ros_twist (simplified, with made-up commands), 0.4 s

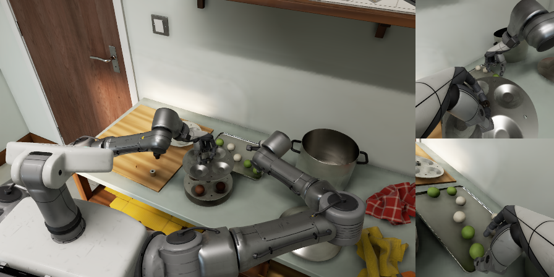R 690 -331 876, -1 15 -99, 99 12 0, 30, tips 13 19 134, 16 83 136, 7 47 80, -11 44 71. L 565 -159 966, -18 -31 -93, -87 49 1, 4, tips 17 -36 122, 19 -64 123, 7 -48 67, -11 -47 60. Base. Camera -237 -385 1768, 74 21 -64, 27 -96 -1

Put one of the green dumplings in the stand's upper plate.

right_twist: {linear: {x: 0.000, y: 0.000, z: 0.000}, angular: {x: 0.00, y: 0.00, z: 0.00}}
right_gripper: {position: 0.030}
right_thumb: {thumb_x: 0.000, thumb_y: 0.000, thumb_z: 0.000}
right_index: {index_x: 0.000, index_y: 0.000, index_z: 0.000}
right_middle: {middle_x: 0.000, middle_y: 0.000, middle_z: 0.000}
right_ring: {ring_x: 0.000, ring_y: 0.000, ring_z: 0.000}
left_twist: {linear: {x: 0.000, y: 0.001, z: -0.117}, angular: {x: 0.00, y: 0.00, z: 0.00}}
left_gripper: {position: 0.000}
left_thumb: {thumb_x: 0.000, thumb_y: 0.000, thumb_z: 0.000}
left_index: {index_x: 0.000, index_y: 0.000, index_z: 0.000}
left_middle: {middle_x: 0.000, middle_y: 0.000, middle_z: 0.000}
left_ring: {ring_x: 0.000, ring_y: 0.000, ring_z: 0.000}
cmd_vel: {linear: {x: 0.000, y: 0.000}, angular: {z: 0.000}}
